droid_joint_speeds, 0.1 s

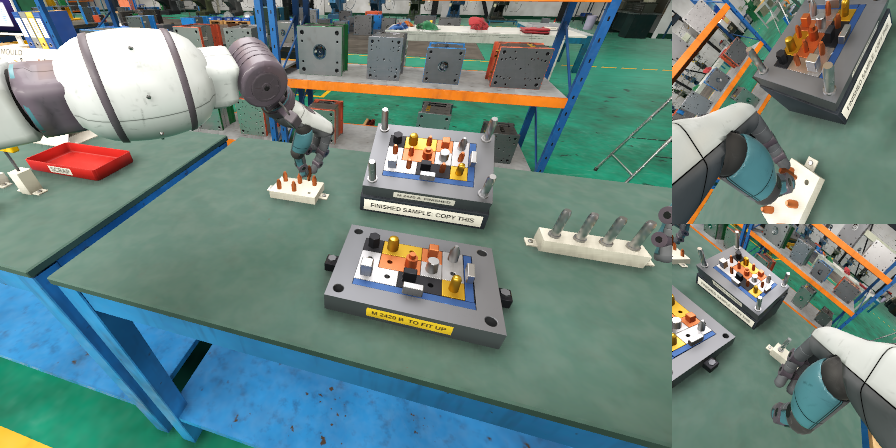R joints 147 78 -95 130 78 -72 45, 624 -301 172, 0 0 -100, 98 18 0, 23, tips 21 37 153, 33 79 155, 9 80 155. L joints 134 54 -95 97 75 -57 15, 865 271 90, 9 17 -98, -87 49 0, 0, tips 21 -44 153, 24 -71 155, 9 -55 82. Torso joints 282. Base. Camera 260 25 425, 76 23 -61, 29 -96 0

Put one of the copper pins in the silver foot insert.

[0.00, -0.01, 0.00, -0.01, 0.00, 0.00, 0.00, 0.81, 0.000, 0.000, 0.000, 0.000, 0.000, 0.000, 0.000, 0.000, 0.000, 0.21, -0.09, 0.06, 0.17, 0.06, -0.26, 0.22, 1.00, 0.000, 0.000, 0.000, 0.000, 0.000, 0.000, 0.000, -0.001, -0.011, -0.002, 0.000, 0.000, 0.00]
